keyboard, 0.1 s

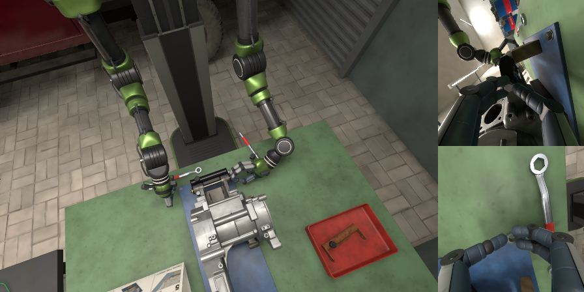R -242 875 213, 0 100 0, -14 0 99, 8, tips 0 -14 129, 12 9 131, -12 14 131. L 19 818 261, -95 -1 -33, 15 88 -46, 4, tips 0 10 143, 12 -11 145, -12 -11 145. Base. Camera 1682, -4 90 44, 100 5 0

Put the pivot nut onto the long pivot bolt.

R> d2 r3 s2 i1 e1 l2 x8 L> x4
